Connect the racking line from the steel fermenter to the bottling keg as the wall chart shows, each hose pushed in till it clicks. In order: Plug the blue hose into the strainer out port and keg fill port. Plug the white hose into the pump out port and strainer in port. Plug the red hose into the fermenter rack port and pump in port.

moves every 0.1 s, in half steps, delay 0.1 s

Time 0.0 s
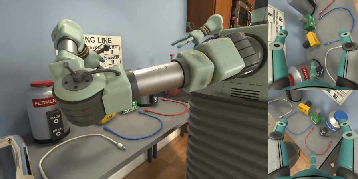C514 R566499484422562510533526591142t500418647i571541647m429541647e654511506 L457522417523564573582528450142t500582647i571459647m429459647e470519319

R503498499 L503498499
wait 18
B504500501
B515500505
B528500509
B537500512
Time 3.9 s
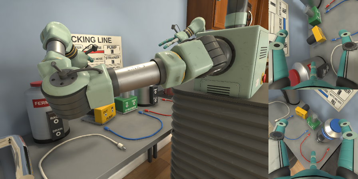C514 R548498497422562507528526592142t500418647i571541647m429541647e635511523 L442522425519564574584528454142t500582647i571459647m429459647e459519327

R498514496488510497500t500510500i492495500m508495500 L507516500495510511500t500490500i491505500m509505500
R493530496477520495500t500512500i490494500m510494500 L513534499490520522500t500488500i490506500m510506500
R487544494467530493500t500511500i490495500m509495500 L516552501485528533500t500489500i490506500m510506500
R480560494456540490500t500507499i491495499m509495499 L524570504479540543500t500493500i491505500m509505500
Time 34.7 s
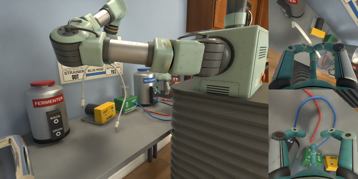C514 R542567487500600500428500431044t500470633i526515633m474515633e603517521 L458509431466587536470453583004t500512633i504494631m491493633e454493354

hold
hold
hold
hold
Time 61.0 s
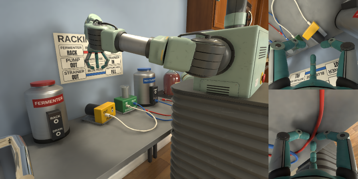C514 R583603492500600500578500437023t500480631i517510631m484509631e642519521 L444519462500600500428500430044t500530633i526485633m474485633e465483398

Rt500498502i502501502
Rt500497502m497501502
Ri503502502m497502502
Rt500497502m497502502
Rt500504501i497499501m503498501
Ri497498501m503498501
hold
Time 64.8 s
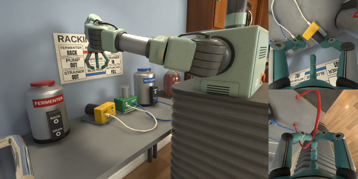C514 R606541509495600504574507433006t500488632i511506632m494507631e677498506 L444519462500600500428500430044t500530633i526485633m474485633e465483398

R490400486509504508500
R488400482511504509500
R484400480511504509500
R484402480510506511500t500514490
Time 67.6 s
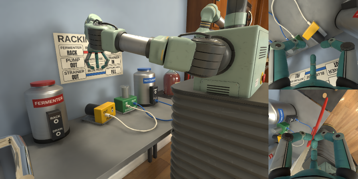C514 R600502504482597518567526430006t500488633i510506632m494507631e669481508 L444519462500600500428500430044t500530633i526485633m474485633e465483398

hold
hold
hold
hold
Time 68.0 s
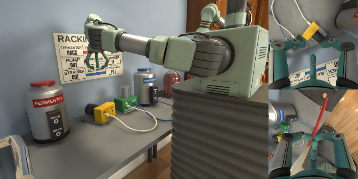C514 R600502504482597518567526430006t500488633i510505632m495507631e669481508 L444519462500600500428500430044t500530633i526485633m474485633e465483398

hold
hold
hold
hold
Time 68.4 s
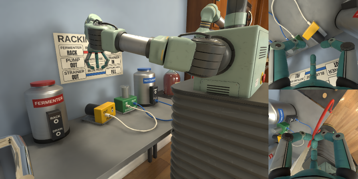C514 R600502504482597518567526430006t500488633i510506632m495507631e669481508 L444519462500600500428500430044t500530633i526485633m474485633e465483398

hold
hold
hold
hold
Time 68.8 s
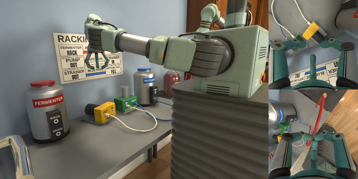C514 R600502504482597518567526430006t500488633i510505632m495507631e669481508 L444519462500600500428500430044t500530633i526485633m474485633e465483398

hold
hold
hold
hold
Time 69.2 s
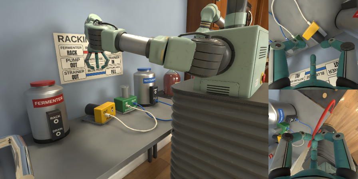C514 R600502504482597518567526430006t500488633i510506632m495507631e669481508 L444519462500600500428500430044t500530633i526485633m474485633e465483398

hold
hold
hold
hold
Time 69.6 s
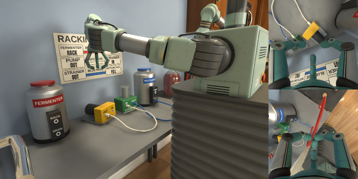C514 R600502504482597518567526430006t500488633i510505632m495507631e669481508 L444519462500600500428500430044t500530633i526485633m474485633e465483398

hold
hold
hold
hold
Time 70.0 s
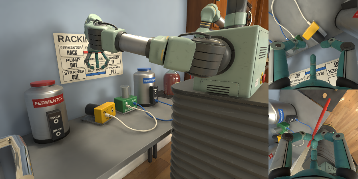C514 R600502504482597518567526430006t500488633i510505632m495507631e669481508 L444519462500600500428500430044t500530633i526485633m474485633e465483398

hold
R492498490
R482498484502502501500
R465498470502504501500
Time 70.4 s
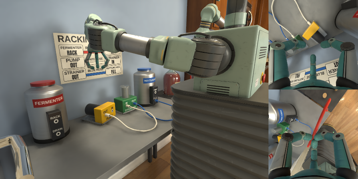C514 R600502504482597518567526430006t500488633i510505632m495507631e669481508 L444519462500600500428500430044t500530633i526485633m474485633e465483398

R449498457501506503500e450470518
R430500442502506504500
R413500431501508506500
R401502421501508506500
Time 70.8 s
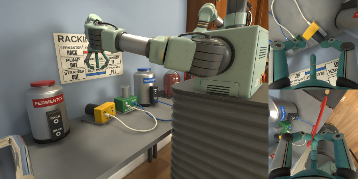C514 R592502498481596520564527428006t500488633i510505632m495507631e661476511 L444519462500600500428500430044t500530633i526485633m474485633e465483398

R394502417500510507500
R391502414500510507500
R391502414500510507500
R395502415500510507500
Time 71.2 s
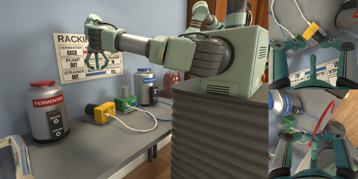C514 R575503485480595522560530425006t500488633i510506632m495507631e638468515 L444519462500600500428500430044t500530633i526485633m474485633e465483398

R402502419502510508500
R414502430501508506500
R428502441501506506500m513488487
R449500457
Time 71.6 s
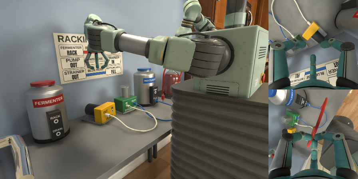C514 R557504472478594524554533423005t500488633i510506632m495507631e611461512 L444519461500600500428500430044t500530633i526485633m474485633e465483398

R466500471501504503500
R484498485
hold
R499498497499500502500
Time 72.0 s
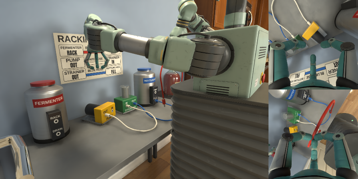C514 R550504466477594525552533421005t500488633i510506632m495507631e601460509 L444519461500600500428500430044t500530633i526485633m474485633e465483398

hold
Rm513488486
hold
hold
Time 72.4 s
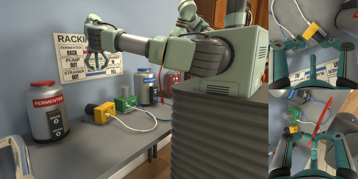C514 R549505466477594524552533421005t500488633i510505632m495507632e600460509 L444519461500600500428500430044t500530633i526485633m474485633e465483398

hold
R506496499
hold
hold
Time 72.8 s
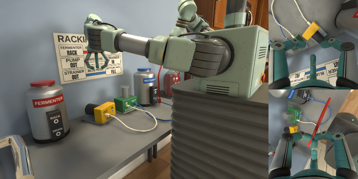C514 R549505466477594524552533421005t500488633i510505632m495507632e601460509 L444519461500600500428500430044t500530633i526485633m474485633e465483398

hold
R501498498
hold
hold
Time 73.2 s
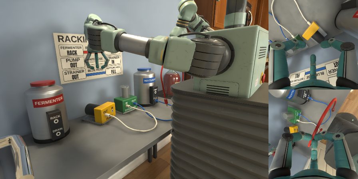C514 R550504466477594524552533421005t500488633i510505632m495507632e601460509 L444519461500600500428500430044t500530633i526485633m474485633e465483398

B500500501
B501501508
B502502522
B504503537
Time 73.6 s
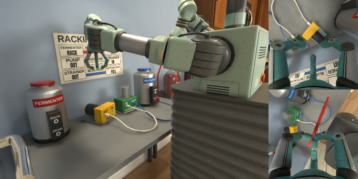C514 R549504466476594524552533422005t500488633i510505632m495507632e600460509 L443519460500600500429500430044t500530633i526485633m474485633e465483397

B505505551
B506506562
B506507569
B507507572
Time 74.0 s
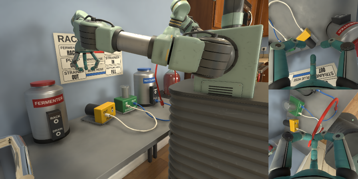C514 R536505459473594520563533430005t500488633i510505632m495507632e580460509 L432519439500600500439500421044t500530633i526485633m474485633e462483379

B507507571
B507507567
B506506559
B505505548
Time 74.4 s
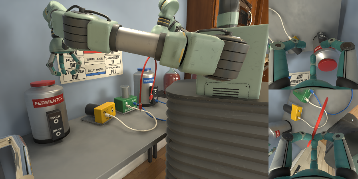C514 R518504446470594515576533444005t500488633i510505632m495507632e551460504 L420519405500600500457500410044t500530633i526485633m474485633e462483353

B503503534
B501502518
hold
hold
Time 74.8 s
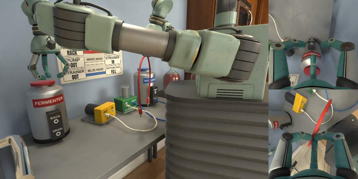C514 R510504437468594512582533453005t500488633i510506632m495507632e537460499 L417520386500600500467501406044t500530633i526485633m474485633e465483339

R503498502
hold
hold
hold
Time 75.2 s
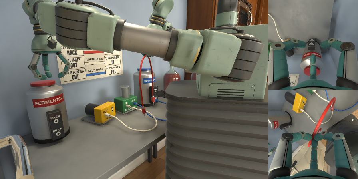C514 R510504438468594511581533452005t500488633i510506632m495507632e537460499 L418519387500600500467500406044t500530633i526485633m474485633e465483339

hold
hold
hold
R494498498
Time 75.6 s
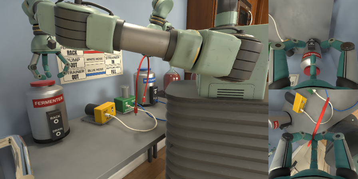C514 R510504438468594511581533452005t500488633i510506632m495507632e537460499 L418519387500600500467500406044t500530633i526485633m474485633e465483339

R484500495501502503500
R466504490499504504500
R450506484498506506500
R432508480500508507500
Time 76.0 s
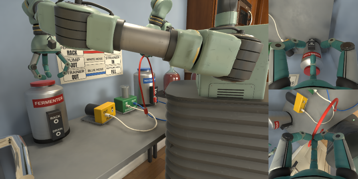C514 R508505437467594512581534452005t500488633i510506632m495507632e536460498 L418519387500600500467500406044t500530633i526485633m474485633e465483339

R417510474501508510500
R406512472500510512500
R398514469498510513500
R395514470498510513500
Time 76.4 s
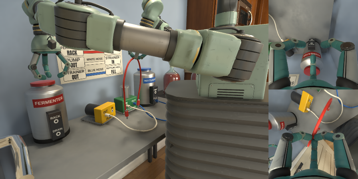C514 R494507433464592513577537448005t500488633i510506632m495507631e530461493 L417519387500600500467500406044t500530633i526485633m474485633e465483339

R395514470498510513500
R394514472498510513500
R396516473498512513500
R398520474498512513500
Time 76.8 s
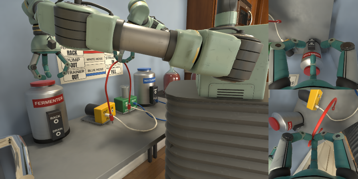C514 R475510428459590515571542443005t500488633i510506632m495507631e522464485 L417519387500600500467500406044t500530633i526485633m474485633e465483339

R399526475497510512500
R403538480496510509500
R407546482497510508500
R413556486497508505500
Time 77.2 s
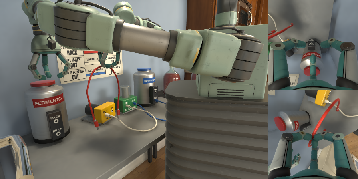C514 R457514424454587516564545438005t500488633i510506632m495507631e515469477 L417519386500600500467500406044t500530633i526485633m474485633e465483339

R422560485495508504500t500515490
R439562479494506501500
R461560472496506499500
R487558461495504497500
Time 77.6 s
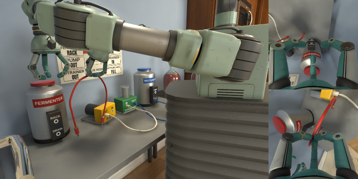C514 R443525421454587517560544434005t500488633i510506632m496507631e509478470 L417519386500600500467500406044t500530633i526485633m474485633e465483339

R511556450495504492500
R534556441495502490500
R551556433494500487500
R562558431494500484500
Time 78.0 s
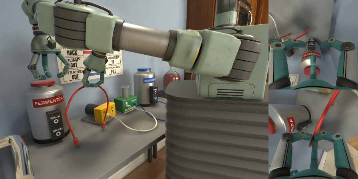C514 R443535413458589516560540431005t500488633i510506632m496507631e505484464 L417519386500600500467500406044t500530633i526485633m474485633e465483339

R566558431492500483500
R567562434493500481500
R565564437491500480500
R561570440491500480500e487564468
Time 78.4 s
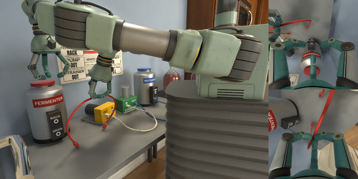C514 R453546401467593512564532430005t500488633i510506632m496507631e502490458 L417519386500600500467500406044t500530633i526485633m474485633e465483339

R558574445491500480500e489570469
R553580448493500481500
R549584453494500480500
R545590457491500480500
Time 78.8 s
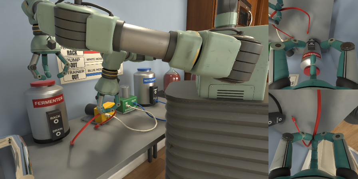C514 R463559391478597508567521428005t500488633i510506632m496507631e500501452 L417520386500600500467500406044t500530633i526485633m474485633e465484339

R540594461491500480500
R532598469492500483500
R528600475494500484500i482489485
R522602481494500487500
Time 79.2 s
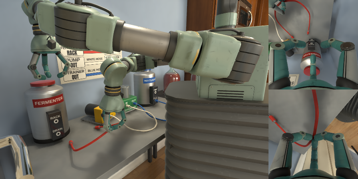C514 R470575384489599504568510428005t500489633i510506632m496507631e500513448 L417519386500600500467500406044t500530633i526485633m474485633e465484339

R516598487496500488500
R512588493497500491500t500515489m513488486
R508574495497498493500
R507554497496498495500
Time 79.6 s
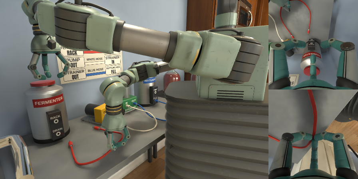C514 R473592381497600501569503428005t500488633i510506633m496507631e502526445 L417519386500600500467500406044t500530633i526485633m474485633e465484339

R506536499
R504518501498500499500
hold
hold
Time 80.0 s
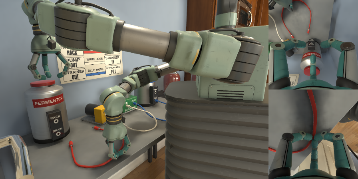C514 R473600380500600500569500428005t500488633i510506633m496507631e503531444 L417519386500600500467500406044t500530633i526485633m474485633e465484339

hold
Rm512488487 L504510501500504500500
Rt500507493i490494490m505492492 L506526502500508500500
Rt500492499i504502497m490501499 L509552501500516500500
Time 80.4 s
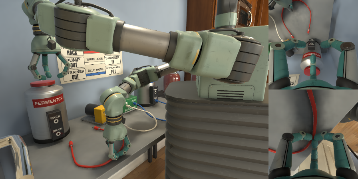C514 R473601380500600500569500428005t500488633i510506633m496507631e503532444 L417520386500600500466500406044t500530633i526485633m474485633e465484339

Rt500483500i515508499m480507501 L511578502500524500500
R503492499t500481502i517510501m477509503 L515602503500532500500
R502484501 L518620505500538500500
R502468501500502500500t500495501i507504501m493504501 L520630506500542500500
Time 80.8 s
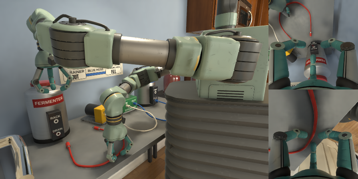C514 R473600380500600500569500428037t500472634i522513632m478513632e503532444 L419534387500600500452500412044t500530633i526485633m474485633e463493336

R501456506500506500500i502501500 L520634506499544502500
R496448517500518500500t500501499 L522634507500542500500
R491448532500530500500 L523634505500542500500
R483456556500548500500 L523634505500542500500e518618505
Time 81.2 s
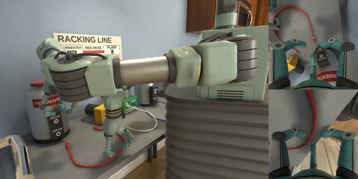C514 R473593382500600500565500424045t500469634i526515632m474515633e502528445 L422558388500600500432500427044t500530633i526485633m474485633e463511333

R473470578500562500500e508500558 L520632506502542501500e524614506
R465482601500572500500 L518622505502538501500e526604512
R461490615500576500500 L515606503499534502500e525584509
R457492625500578500500 L511578502499526502500
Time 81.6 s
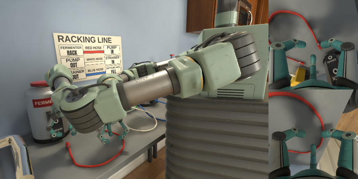C514 R468589395500600500534500406045t500470633i526515632m474515633e503526454 L424580388500600500417500445044t500530633i526485633m474485633e466530333

R456494626500578500500 L508552503499518502500
R458494626500580500500 L504526501
R460494620500578500500 L504512501500504500500
R464494603500574500500
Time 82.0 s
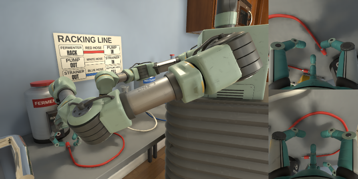C514 R460588416500600500488500401045t500470633i526515632m474515633e507528468 L425590389500600500411500454044t500530633i526485633m474485633e469538334

R471494584500564500500
R481494559500548500500
R489494538502534501500
R495496518502518501500
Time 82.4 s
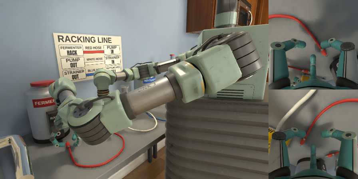C514 R455587430500600499454499411045t500470633i526515632m474515633e509528475 L425590389500600500411500454044t500530633i526485633m474485633e469539334

R499498509500510500500
R502498504500504500500
hold
hold
